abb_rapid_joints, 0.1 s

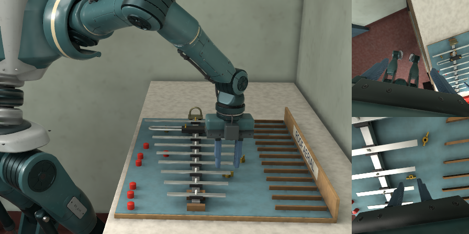R joints 53 119 -94 110 -84 50 -49, 164 -574 58, -1 1 -100, 61 -79 -1, 35. L joints 110 14 -81 101 -68 99 -90, 352 -10 336, 0 0 -100, 0 -100 0, 110. Torso joints 385. Base. Camera -775 -1076 564, 77 54 -34, 57 -82 0
T_ROB_R: MoveAbsJ [53.5,118.9,-94.3,110.2,-84.5,50.3,-49.4], vmax, fine, tool0;
T_ROB_R: g_MoveTo 34.9;
T_ROB_L: MoveAbsJ [110.4,14.1,-81.2,101.1,-67.7,99.1,-89.7], vmax, fine, tool0;
T_ROB_L: g_MoveTo 110.0;
Set_torso [385.4];
Set_base [0.0,0.0,0.0];

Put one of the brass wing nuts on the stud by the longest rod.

T_ROB_R: MoveAbsJ [53.0,117.5,-93.4,109.8,-84.8,50.5,-43.1], vmax, fine, tool0;
